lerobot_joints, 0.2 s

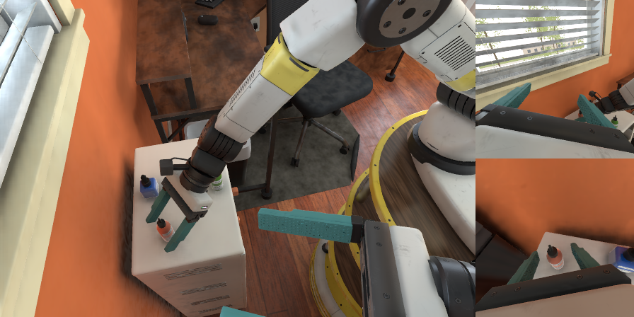R joints -14 49 -22 100 113 28 49, 782 -85 875, 63 33 -70, 46 -89 0, 76. L joints 4 -1 -4 136 130 42 2, 618 116 1211, 89 -42 -17, -45 -81 -38, 110. Camera 642 191 1488, -9 -58 -81, -98 19 -3
{"right_j1.pos": -13.5, "right_j2.pos": 49.4, "right_j3.pos": -22.2, "right_j4.pos": 100.2, "right_j5.pos": 112.9, "right_j6.pos": 28.1, "right_j7.pos": 48.8, "right_grip.pos": 69, "left_j1.pos": 4.3, "left_j2.pos": -0.8, "left_j3.pos": -3.9, "left_j4.pos": 136.4, "left_j5.pos": 130.0, "left_j6.pos": 41.8, "left_j7.pos": 2.2, "left_grip.pos": 100}

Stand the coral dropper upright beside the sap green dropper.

{"right_j1.pos": -13.5, "right_j2.pos": 49.9, "right_j3.pos": -22.2, "right_j4.pos": 99.7, "right_j5.pos": 113.6, "right_j6.pos": 28.1, "right_j7.pos": 48.3, "right_grip.pos": 69, "left_j1.pos": 4.3, "left_j2.pos": -0.8, "left_j3.pos": -3.9, "left_j4.pos": 136.4, "left_j5.pos": 129.9, "left_j6.pos": 41.8, "left_j7.pos": 2.2, "left_grip.pos": 100}
